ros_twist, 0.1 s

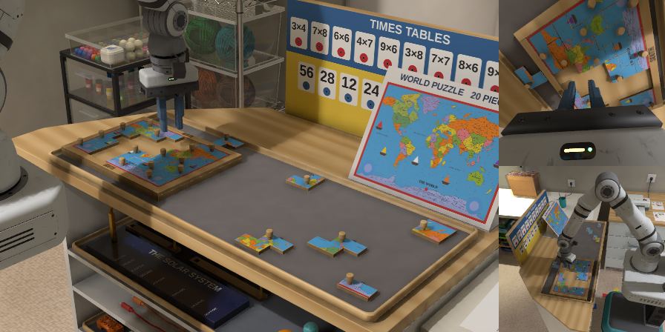R 520 76 77, 0 0 -100, -94 34 0, 22. Base. Camera -355 -1034 667, 63 64 -44, 71 -71 0

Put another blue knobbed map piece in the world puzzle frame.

twist: {linear: {x: -0.053, y: -0.243, z: -0.002}, angular: {x: 0.02, y: 0.01, z: -0.51}}
gripper: {position: 0.022}
cmd_vel: {linear: {x: 0.000, y: 0.000}, angular: {z: 0.00}}
